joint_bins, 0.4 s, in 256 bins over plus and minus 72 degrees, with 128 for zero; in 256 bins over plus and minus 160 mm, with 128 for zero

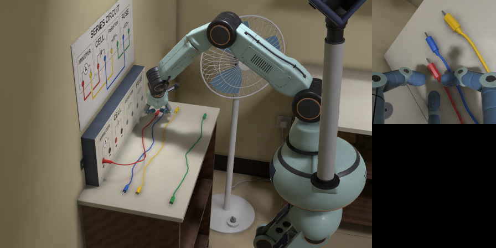R joints 9 46 87 128 -37 106, 584 -223 37, 15 -52 -84, -24 80 -54, 24, tips 0 -21 133, 17 10 133, -17 10 132. Torso joints 296. Base. Camera 86 1525 1122, 18 -82 -54, -97 -22 2

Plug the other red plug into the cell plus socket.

132 125 136 130 140 114 66 128 128 128 128 128 128 128 128 128 128 128 128 128
